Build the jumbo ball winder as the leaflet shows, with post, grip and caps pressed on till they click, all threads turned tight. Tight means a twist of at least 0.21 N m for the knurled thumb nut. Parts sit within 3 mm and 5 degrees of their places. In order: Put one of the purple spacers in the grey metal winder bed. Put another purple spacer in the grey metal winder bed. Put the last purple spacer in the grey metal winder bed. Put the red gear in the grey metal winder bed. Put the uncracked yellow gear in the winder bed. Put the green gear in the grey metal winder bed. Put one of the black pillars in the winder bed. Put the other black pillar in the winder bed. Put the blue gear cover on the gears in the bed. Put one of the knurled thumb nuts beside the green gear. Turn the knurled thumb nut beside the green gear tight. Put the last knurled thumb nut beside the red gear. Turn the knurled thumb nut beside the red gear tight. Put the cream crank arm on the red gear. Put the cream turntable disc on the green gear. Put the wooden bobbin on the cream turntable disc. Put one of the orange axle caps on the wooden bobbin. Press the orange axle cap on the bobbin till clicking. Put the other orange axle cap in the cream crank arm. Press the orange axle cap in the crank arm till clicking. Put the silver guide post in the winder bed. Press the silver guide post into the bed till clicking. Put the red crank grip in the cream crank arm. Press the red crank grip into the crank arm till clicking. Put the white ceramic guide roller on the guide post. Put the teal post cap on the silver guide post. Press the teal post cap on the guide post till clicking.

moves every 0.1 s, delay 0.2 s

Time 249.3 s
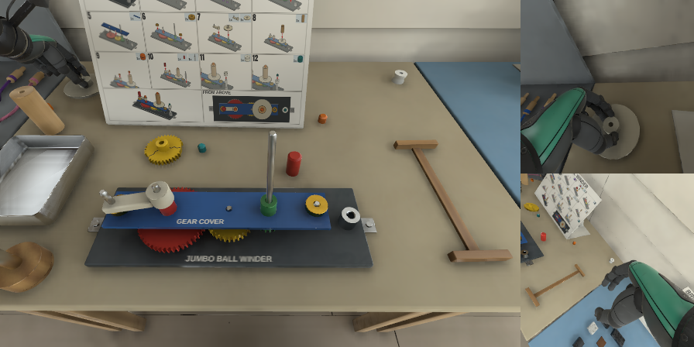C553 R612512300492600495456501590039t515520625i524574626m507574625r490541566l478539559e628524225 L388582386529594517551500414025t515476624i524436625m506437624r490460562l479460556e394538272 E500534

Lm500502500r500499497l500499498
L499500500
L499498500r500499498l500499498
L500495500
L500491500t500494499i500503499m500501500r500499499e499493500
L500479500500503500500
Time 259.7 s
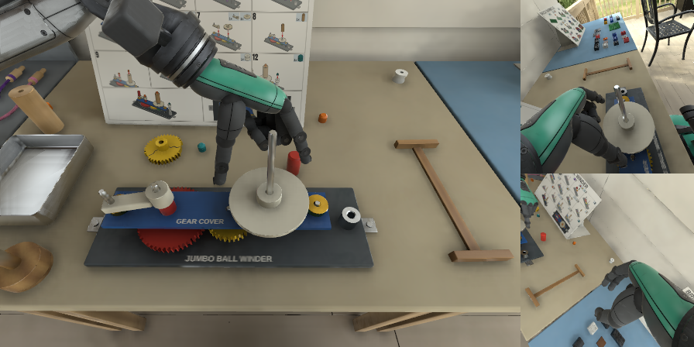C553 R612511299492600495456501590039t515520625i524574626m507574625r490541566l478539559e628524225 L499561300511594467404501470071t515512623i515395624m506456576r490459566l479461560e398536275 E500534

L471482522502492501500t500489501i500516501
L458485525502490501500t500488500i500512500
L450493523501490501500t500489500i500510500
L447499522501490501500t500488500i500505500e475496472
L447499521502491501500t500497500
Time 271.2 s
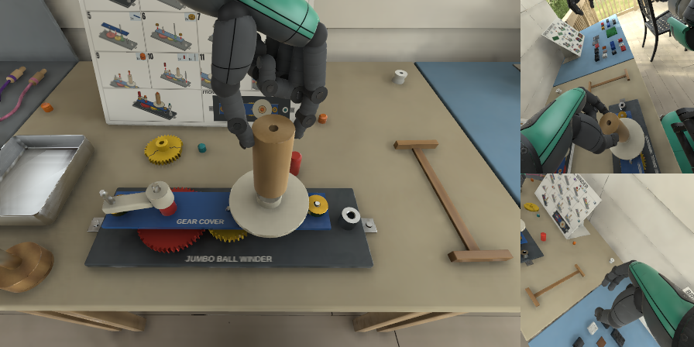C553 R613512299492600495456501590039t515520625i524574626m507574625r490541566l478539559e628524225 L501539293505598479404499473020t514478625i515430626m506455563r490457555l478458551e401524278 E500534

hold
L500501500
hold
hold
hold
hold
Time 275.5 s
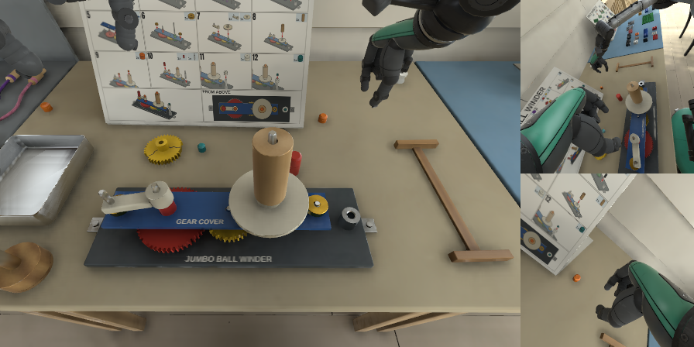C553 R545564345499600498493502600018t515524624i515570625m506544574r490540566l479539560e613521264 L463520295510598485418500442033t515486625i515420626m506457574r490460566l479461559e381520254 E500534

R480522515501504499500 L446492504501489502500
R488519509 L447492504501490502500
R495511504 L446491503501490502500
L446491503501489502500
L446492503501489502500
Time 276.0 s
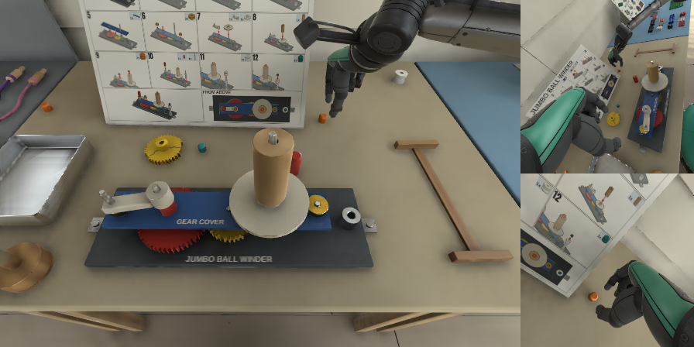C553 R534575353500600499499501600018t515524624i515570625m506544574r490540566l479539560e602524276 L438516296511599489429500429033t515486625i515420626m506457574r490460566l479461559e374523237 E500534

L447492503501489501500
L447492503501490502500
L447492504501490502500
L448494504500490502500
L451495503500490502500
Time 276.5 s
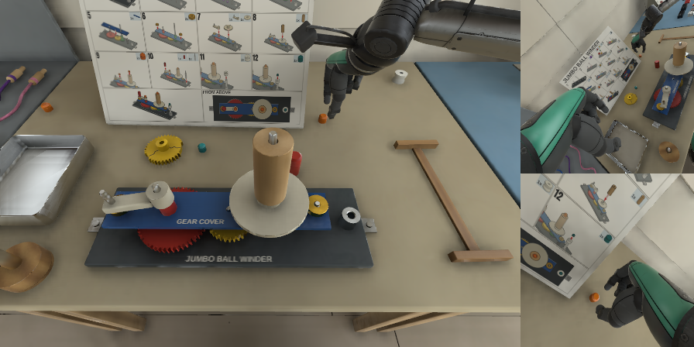C553 R533577353500600499499501600018t515524624i515570625m506544574r490540566l479539560e602524276 L408512298511599493445500416033t515486625i515420626m506457574r490460566l479461559e372524228 E500534

L461500502501492502500
L471505502501495501500
L484505501
L494502501500499501500
hold
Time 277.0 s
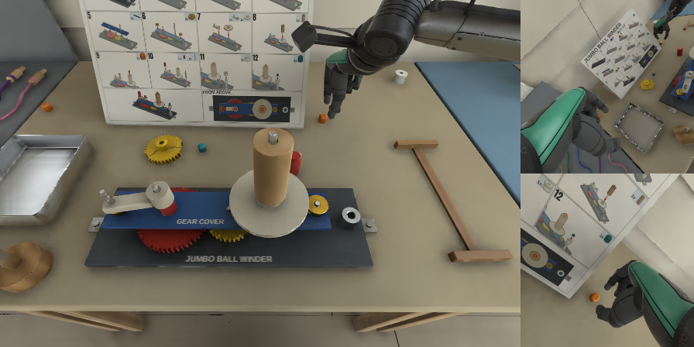C553 R533576353500600500499500600018t515524624i515570625m506544574r490540566l479539560e602524276 L388512299510599495457500410033t515486625i515420626m506457574r490460566l479461559e372524225 E500534

hold
hold
R496506501500501500500
R493513501
R494516501
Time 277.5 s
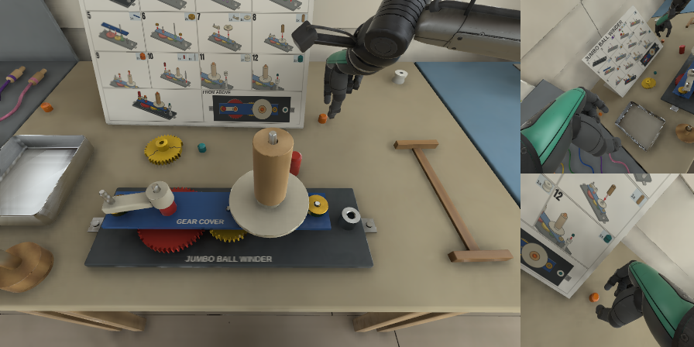C553 R533576353500600500499500600018t515524624i515570625m506544574r490540566l479539560e602524276 L387512299509599495457500410033t515486625i515420626m506457574r490460566l479461559e371524224 E500534

R498513500501500500500
R500510500
R500507499
R500504499
hold
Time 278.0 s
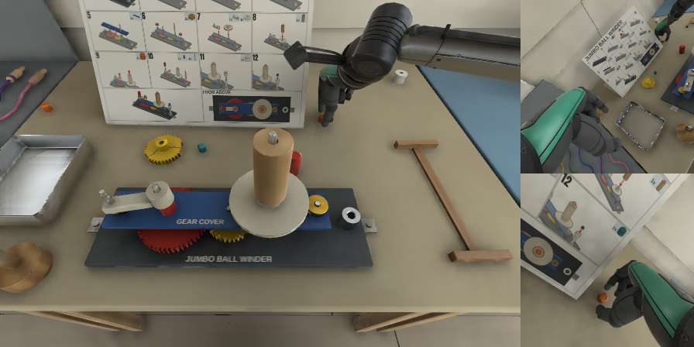C553 R531583354500600500500500600018t515524624i515570625m506544574r490540566l479539560e600527278 L387512299509599495457500410033t515486625i515420626m506457574r490460566l479461559e371524224 E500534

R500500500
Rt500501500i500499500
Rt500504500i500496500
hold
Ri500496500
Rt500503500i500496500
Ri500496500
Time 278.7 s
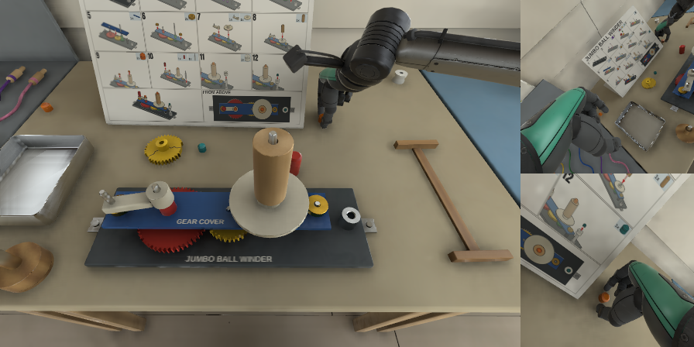C553 R531584354500600500500500600015t515526624i516568625m506544574r490540566l479539560e600527278 L387512299509599495457500410033t515486625i515420626m506457574r490460566l479461559e371524224 E500534

Rt500503500i500496500
Rt500503500i500496500
Ri500496500
Rt499503500i500495500
Rt500502500i500497499
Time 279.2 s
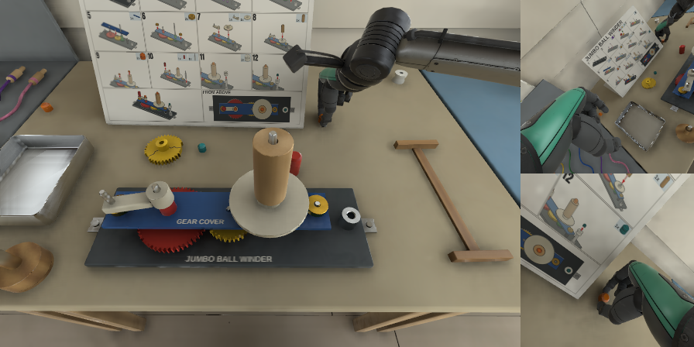C553 R531584354500600500500500600007t515530624i516562625m506544574r490540566l479539560e600527278 L387512299509599495457500410033t515486625i515420626m506457574r490460566l479461559e371524224 E500534

Rt500506498i501494497m500500497r500500497l500500497
Rt501506498
Rt501508498i501493498m500500497r500500497
Rm500500497r500500497l501500498
Rm500500497l501501498
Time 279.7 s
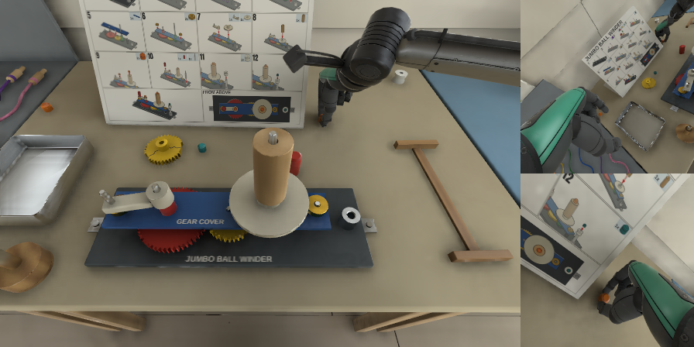C553 R531584354500600500500500600006t515531624i516560624m506544572r490540564l479539558e600527278 L387512299509599495457500410033t515486625i515420626m506457574r490460566l479461559e371524224 E500534

Rm500500497r500500497l500501498
Rm500500497r500500497l500500498
R500499500m500500497l500500498
R500498500
R500495500m500501498r499501499l500501499e500495500
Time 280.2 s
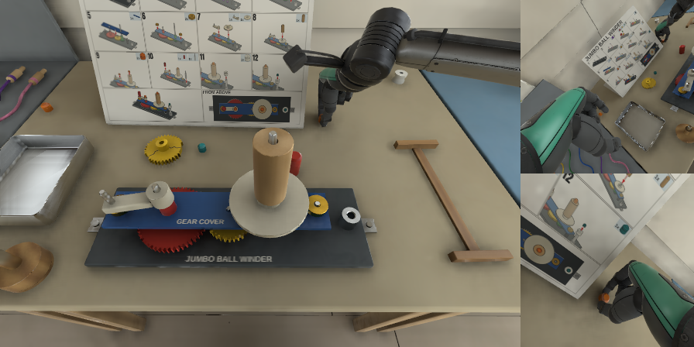C553 R531584354500600500500500600005t515532624i516560625m507544568r490540560l479540554e600527278 L387512299509599495457500410033t515486625i515420626m506457574r490460566l479461559e371524224 E500534

R500493500e500494500
R500485499e500492499
R500474499r500501499l500500499
R498462495
R494456487
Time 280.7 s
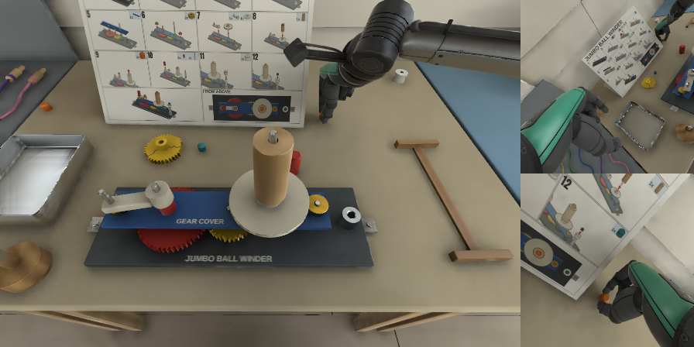C553 R531581354500600500500500600006t515532624i516560625m507545565r490541558l478541553e600525277 L387512299509599495457500410033t515486625i515420626m506457574r490460566l479461559e371524224 E500534

R490457481500497500500
R488467478499492500500
R490478479499487500500e507489492
R491484482500483500500e509494491
R492488484500481500500e508497492
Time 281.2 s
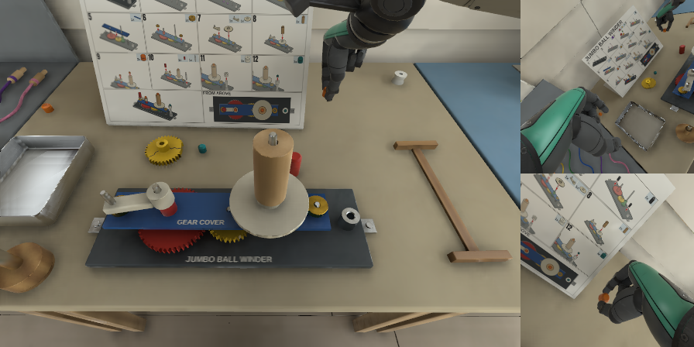C553 R528562347500600500495500600006t515532624i516560625m507545565r490542557l478541552e602520276 L387512299509599495457500410033t515486625i515420626m506457574r490460566l479461559e372524224 E500534

R492490484500481500500
R493491484499481500500
R492491484499481500500
R492490484500481500500
R492491484500481500500
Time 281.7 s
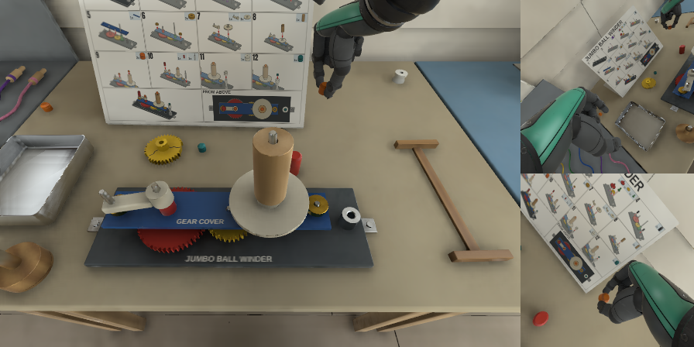C553 R524556338501600500465500594006t515532624i516560625m507545565r490542557l478541552e606517271 L387512299509599495457500410033t515486625i515420626m506457574r490460566l479461559e371524224 E500534

R492491484500481500500
R492491484499481501500
R492491484499481501500
R492491484500481500500
R492491484500481500500e501499499
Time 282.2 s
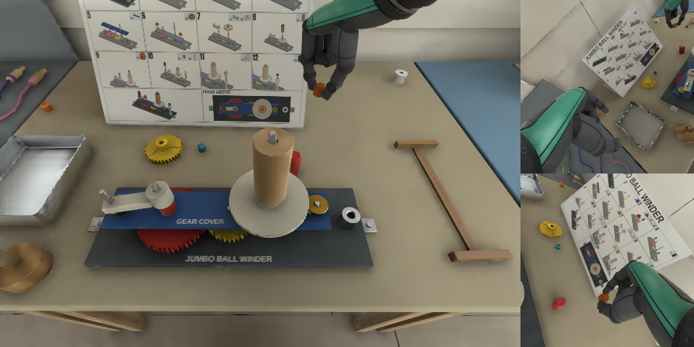C553 R520551330501600500436500577006t515532624i516560625m507545565r490542557l478541552e608518270 L387512299509599495457500410033t515486625i515420626m506457574r490460566l479461559e371524224 E500534

R492491484500481500500e500499500
R493491484500481500500e499500501
R492491484499481500500e498499502
R492491484499481500500
R492491484499481500500
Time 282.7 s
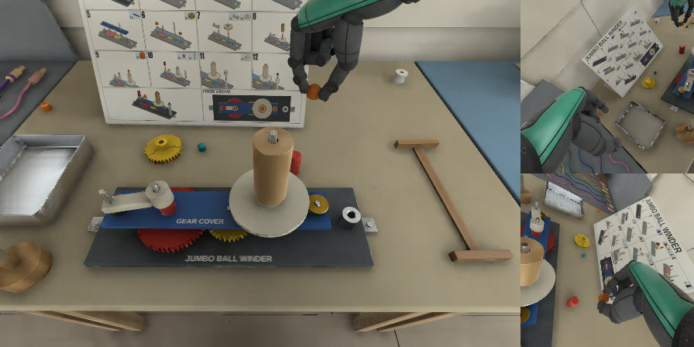C553 R517547323501600501416500554006t515532624i516560625m507545565r490542557l478541552e608518269 L387512299509599495457500410033t515486625i515420626m506457574r490460566l479461559e371524224 E500534

R492491483500481500500
R492491484500481500500
R492491484500481500500
R492491484499480500500
R489487477499484500500
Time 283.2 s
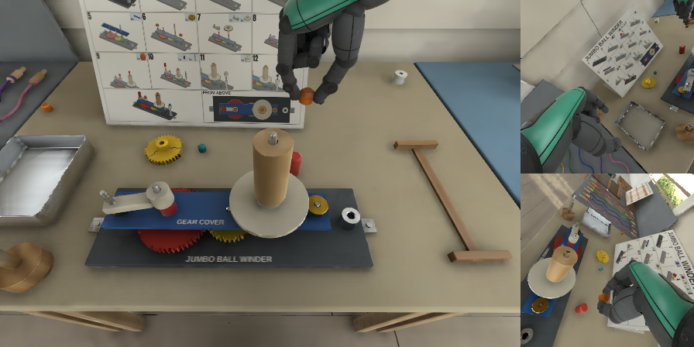C553 R513543314501600501402501520006t515532624i516560625m507545565r490542557l478541552e606519272 L387512299509599495457500410033t515486625i515420626m506457574r490460566l479461559e371524224 E500534

R483482467e496490502
R481479461e496485500
R482482462500500500500e497485499
R485489471
R490497480
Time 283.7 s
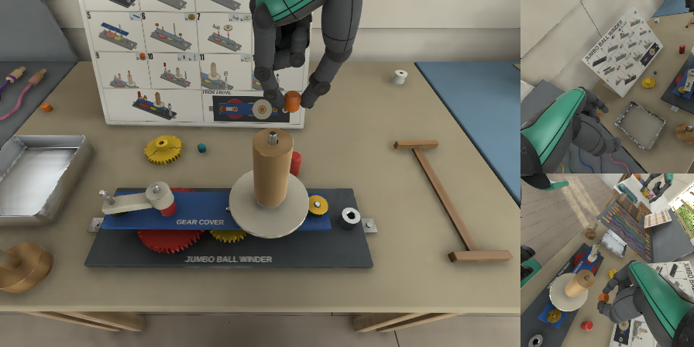C553 R506536300501600501400501499006t515532624i516560625m507545565r490542557l478541552e603516274 L387512299509599495457500410033t515486625i515420626m506457574r490460566l479461559e371524224 E500534

R495501489
R498501495
hold
hold
hold
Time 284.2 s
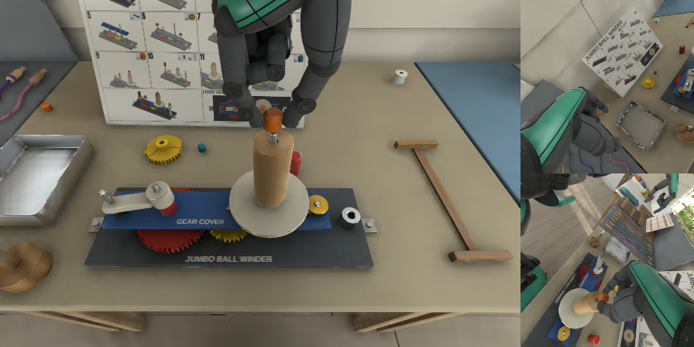C553 R502533291501600501400501499006t515532624i516560625m507545565r490542557l478541552e602513274 L387512299509599495457500410033t515486625i515420626m506457574r490460566l479461559e371524224 E500534

R500502500
R500504500
R500505500500500499500
R500504500
R500504500t502508498i501494499r500501500
R500504500
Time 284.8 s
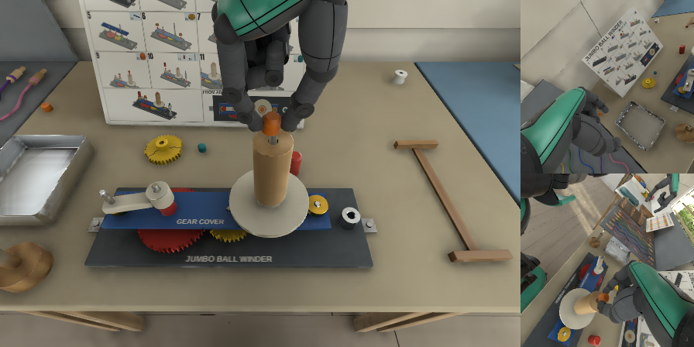C553 R502535291501600501400501499006t515532624i516560625m507545565r490542557l478541552e602514274 L387512299509599495457500410033t515486625i515420626m506457574r490460566l479461559e371524224 E500534

R501504500
R501504500
R500503500
hold
hold
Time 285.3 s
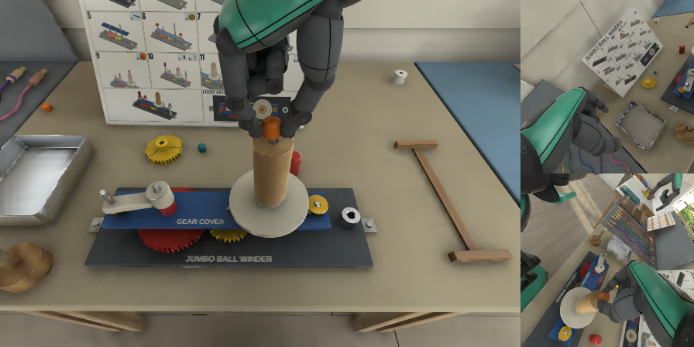C553 R502536291502600501400502499005t517533624i516560626m507545565r490542557l478541552e602514274 L387512299509599495457500410033t515486625i515420626m506457574r490460566l479461559e371524224 E500534

Rt499506498i501493498
hold
Rt499503499i500497499
Rt501501500i500501500
Rt501500500
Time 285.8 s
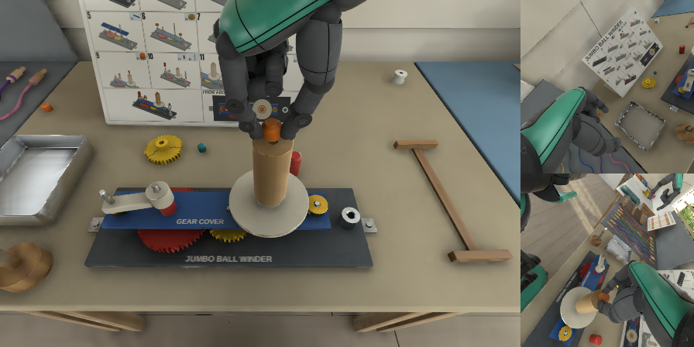C553 R502537291502600501400502499005t516532624i516560626m507545565r490542557l478541552e602514274 L387512299509599495457500410033t515486625i515420626m506457574r490460566l479461559e371524224 E500534

Rt501499500i500502500
Rt500498500i500503500
Rt500498500i500503500
Rt499494500i499507500m500500502r500498502l500499502
Rt498495500i499505500m500501504r500498504l500499504
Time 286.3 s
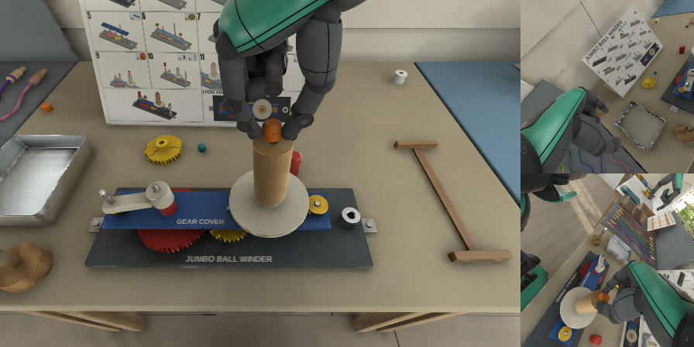C553 R502537291502600501400502499008t517530624i516562626m507545565r490542557l478541552e602514274 L387512299509599495457500410033t515486625i515420626m506457574r490460566l479461559e371524224 E500534

Rt498497500m500499506r500498504l500499503
Rt499500500m500500504r500500506l501498503
R501495500r500500504l501499503
R501487500m499500502
R501485500t499505500i500494500m499499504r500500502l500501503
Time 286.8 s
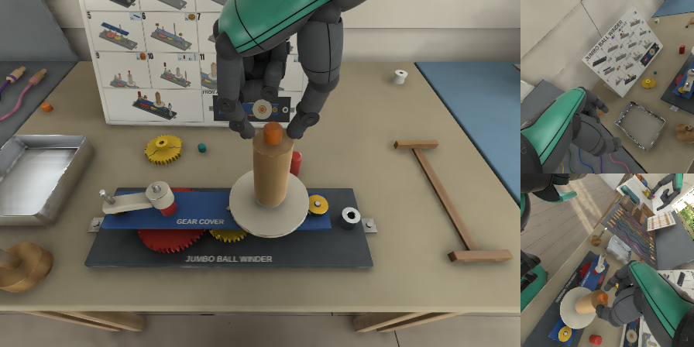C553 R502537291502600501400502499016t515525624i515568626m507544570r490540562l478539556e602514274 L387512299509599495457500410033t515486625i515420626m506457574r490460566l479461559e371524224 E500534

R500491499
Rt500504500i501493500
Rt501504500i501493499
Rt500503500i500494500
Rt500504500i500494500
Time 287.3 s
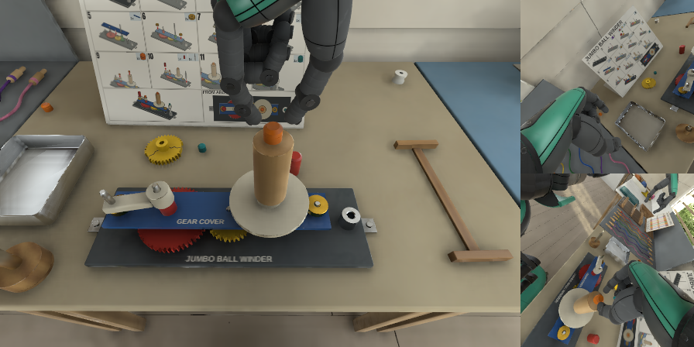C553 R502533291502600501400502499009t515529624i515563626m506544574r490540566l478539560e601513275 L387512299509599495457500410033t515486625i515420626m506457574r490460566l479461559e371524224 E500534

Rt500504500i501495500
Rt500504500i501494499
Rt500504500
Rt500504500i500497500
Rt500504500
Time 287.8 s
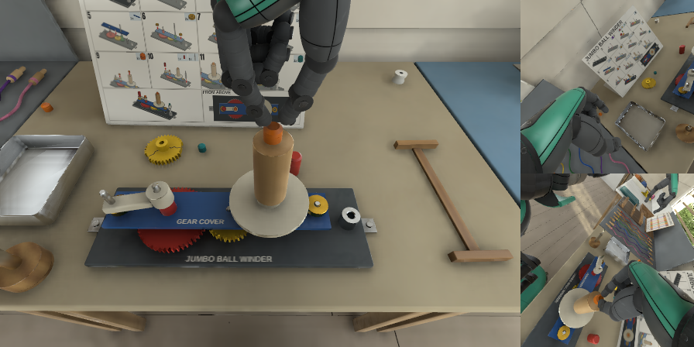C553 R502533291502600501400502499000t515535624i516554626m506544574r490540566l478539560e601513275 L387512299509599495457500410033t515486625i515420626m506457574r490460566l479461559e371524224 E500534

Rt500504500
R501500500t500505500
R501502500t500504499i501495499
R500505500t501508497i502491497m501500498r500500498l501500498
R500506500t500505498i501494498m501500497r500500497
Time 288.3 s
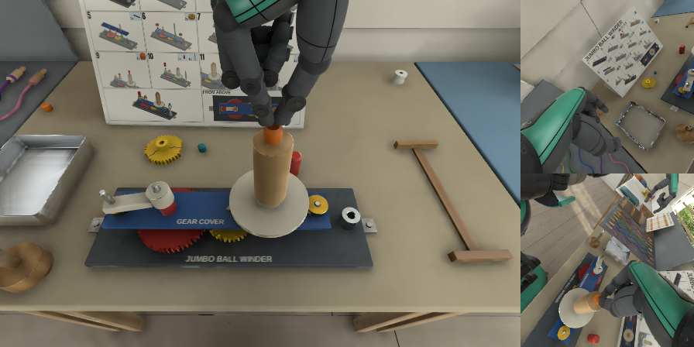C553 R502533291502600501400502499000t515539625i516552626m506544574r490540566l478539560e601513274 L387512299509599495457500410033t515486625i515420626m506457574r490460566l479461559e371524224 E500534

R500507500t500507498i501492497l501500497
R501509500t501508498i501491497m500500497r500500497
R501509500m500500497l500500498
Rm500500497r500501498
R500507500r500501498l500501498
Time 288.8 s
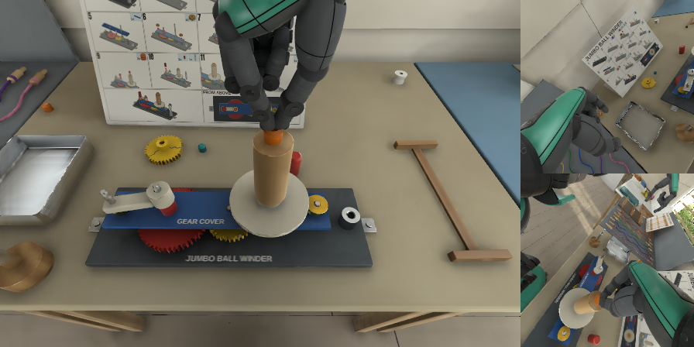C553 R502534292501600501400501499000t515539625i517550625m507544571r490540563l479539557e602514275 L387512299509599495457500410033t515486625i515420626m506457574r490460566l479461559e372524225 E500534

R500502500
R500499500t501506498i501494498
R500496500t501498499i500503500m500500502r500500502l500500502e500496499
R500495500t500489500i498514501m500500505l500500503e501495498
Rt500487500i498514500m500500506
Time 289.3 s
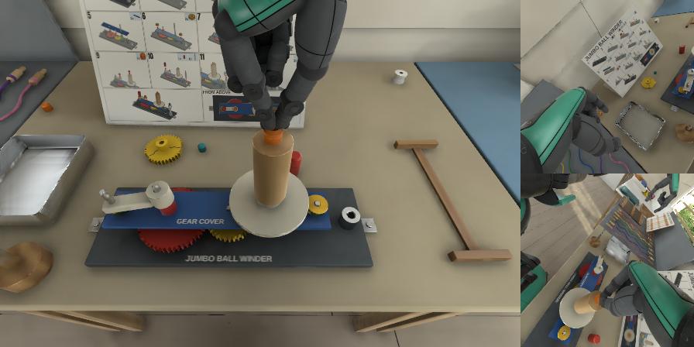C553 R502534291502600501400502499000t515540625i517550625m507544568r490541560l479540554e601514275 L387512299509599495457500410033t515486625i515420626m506457574r490460566l479461559e371524224 E500534

R500502500i498516500r500500502l500500502
R500510500i499509500
R501512500i500505500r500500502
R501509500r499500502l500499501
R500505499
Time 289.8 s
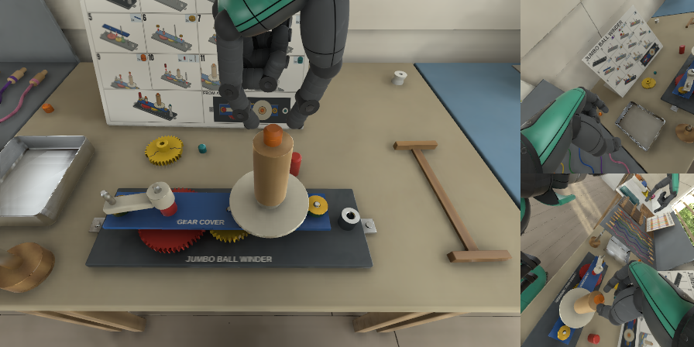C553 R502535292502600501400502499014t515526625i515567626m507544574r490541564l478540558e602514274 L387512299509599495457500410033t515486625i515420626m506457574r490460566l479461559e371524224 E500534

Rr500499501
R500500500l501500501
hold
Rt500506500i500495500
hold
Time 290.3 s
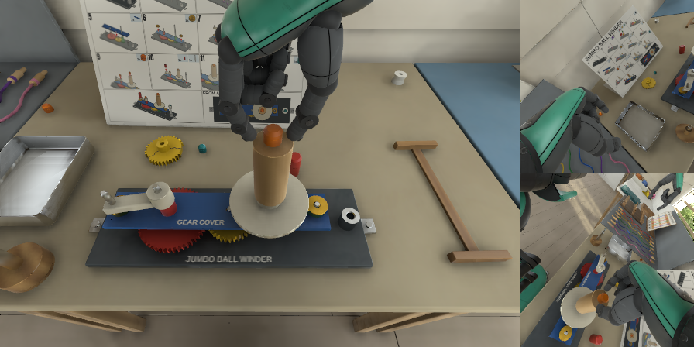C553 R502538291502600501400502499015t515526625i515568626m507544574r490540566l478539559e602515274 L387512299509599495457500410033t515486625i515420626m506457574r490460566l479461559e371524224 E500534

Rt500506500i500494500
Rt500505500i500494500
Rt500500499i500494500
Rt500502499i500497499
Rt501507498i501494498m500500499l500500499
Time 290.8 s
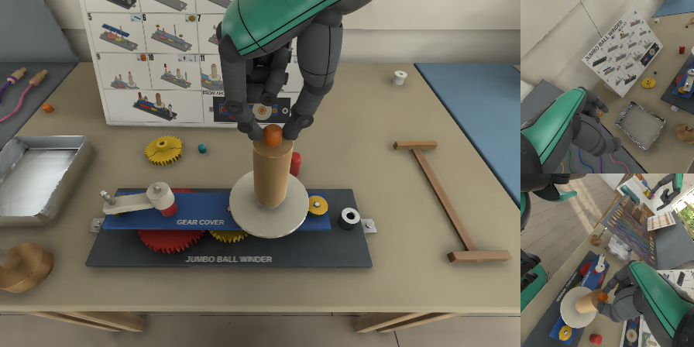C553 R502537292502600501400502499007t515531625i515562626m507544574r490540566l479539560e602515274 L387512299509599495457500410033t515486625i515420626m506457574r490460566l479461559e371524224 E500534

Rt501513497i502490496m500500497r500500497l500500497
Rt501516496i502487496
Rm500500497r500500497
Rt501514496m500500497r500500497l501500498
R500497500m500500497l501501498
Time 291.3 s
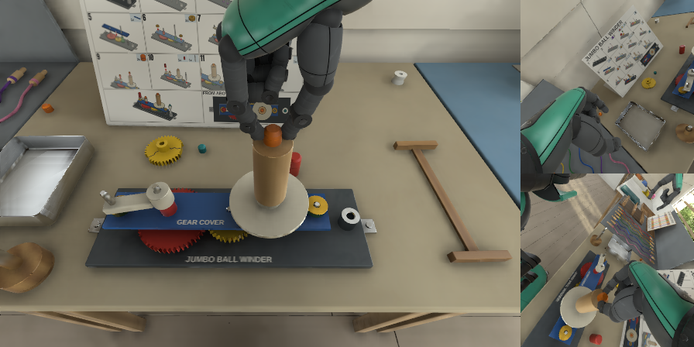C553 R502537292502600501400502499005t515532625i516560626m507544572r490540563l479539557e602515274 L387512299509599495457500410033t515486625i515420626m506457574r490460566l479461559e371524224 E500534

R500496500m500500497r500500497l501501498
Ri502487495m500500497r500500497l500500498
hold
R500497499m500500497r500501497l500500498
hold
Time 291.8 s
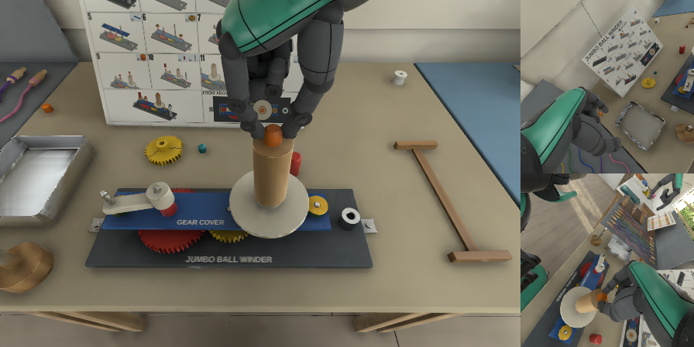C553 R502537292502600500400502499005t515532625i516560626m507544567r491540559l479540554e602515274 L387512299509599495457500410033t515486625i515420626m506457574r490460566l479461559e371524224 E500534

Rt501510497i501490497r500501499 L500500500
Rt500504499i500497499m500500501r500499501 L499502506
Rt500499500i500501500l500500501 L497505513500498499500t500497500i500503500
Rt500499500i500501500 L496515523499496499500t500495500i500506500
Rt500498500i500501500 L494526530499494499500
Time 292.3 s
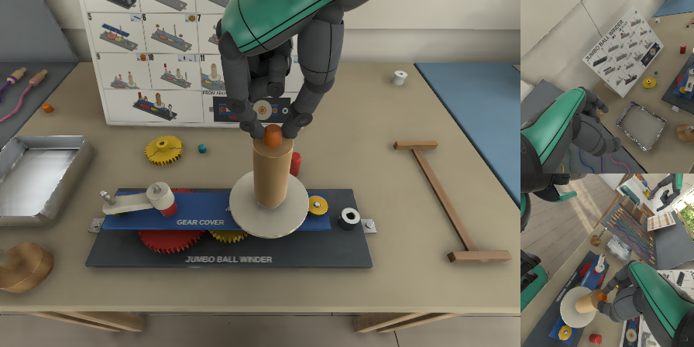C553 R502537292502600501400502499006t515532625i515561626m507544566r491540558l479540552e602515274 L387513301509599495458500409033t515486625i515420626m506457574r490460566l479461559e371524225 E500534

Rt500498500i500502500 L493535535500493499500t500495500i500507500
Rt500495500i499505500m500500502r500500501l500499501 L492538537500492499500t500495500
Rt500494500i499506500m500499503r500500502l501498503 L493539537500492499500t500495500
R500498500i500505500m499499505r499501505 L493539538500492498500t500497499i501505499
R501490500500501500500t500498500m499499505l501499503 L493540538500491498500t500498500i500501500
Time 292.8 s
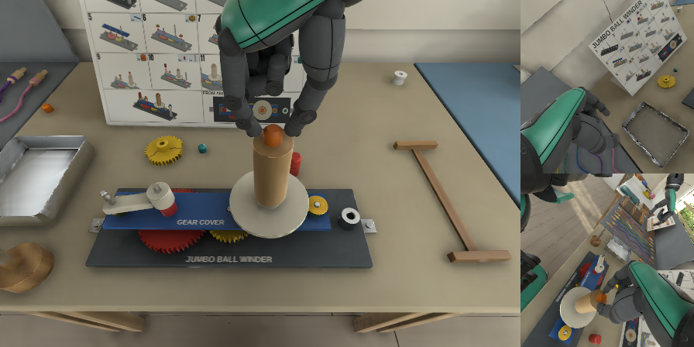C553 R502536292502600501400502499012t515527625i515565626m507544567r491540559l479540554e602515274 L384527317512599495468499405021t515479625i515429626m506457574r490460566l479461559e372525228 E500534

R505481500500503500500r500500503l500500502 L492540538500491499500
R518476501499508500500m500500502r500500502 L492540538501492499500e503505517
R533477502499512500500m500501502r500500502l500500501 L493539538501492499500e505505519
R545481503499514501500l500500501 L493538538501491499500e506505522
R551485503499515501500r500500502l500500501 L494539538500491499500e508506525
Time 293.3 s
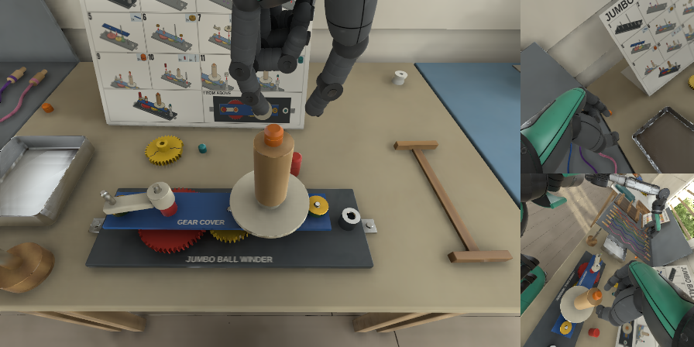C553 R507529292502600500400502507017t514524625i515569626m506543573r490540564l479538558e603512273 L380547336516599496481499402018t515476625i515430626m506457574r490460566l479461559e373528236 E500534

R554489503498515500500l500501501e529506462 L493539538501491498500
R554490503498515500500 L493538537501492498500
R555490503498515500500 L493535532501493499500
R555491503498515500500 L495531527501494500500
R555491504498516500500 L496525519501495500500
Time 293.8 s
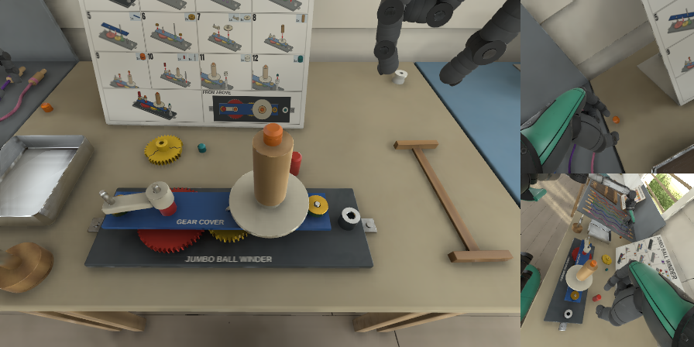C553 R532522294500600498405501532017t514524625i515569626m506544574r490540566l479539559e618515255 L376567355520598498495499400018t515476625i515430626m506457574r490460566l479461559e378531249 E500534

R555491504498516500500 L498520512
R555490503499515500500 L499511505
R555490503499515500500
R555491503499515500500
R555491504498516500500
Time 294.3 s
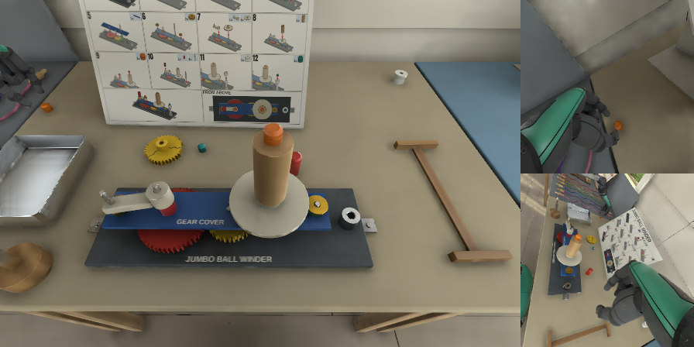C553 R559518296498600496417500556017t514524625i515569626m506544574r490540566l479539559e625520238 L375577362520598499501499400018t515476625i515430626m506457574r490460566l479461559e382535257 E500534

R555491504499516500500
R554491504499515500500
R554490504499515501500
R554491504499515501500
R553492503499515500500
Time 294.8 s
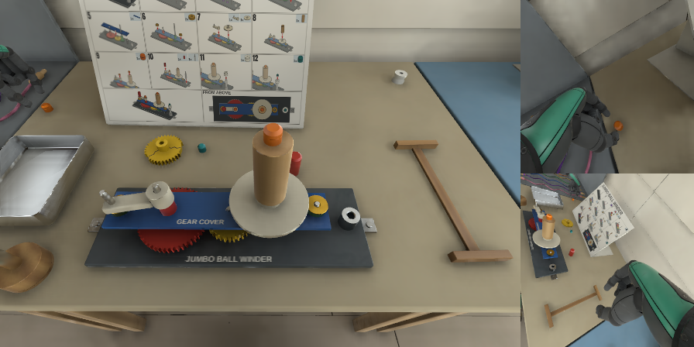C553 R584514297495600495434501575017t514524625i515569626m506544574r490540566l479539559e628523229 L375577362520598500501500400018t515476625i515430626m506457574r490460566l479461559e382535257 E500534

R549494503499514500500
R540499503500511500500
R529504502500507500500
R516505501
hold
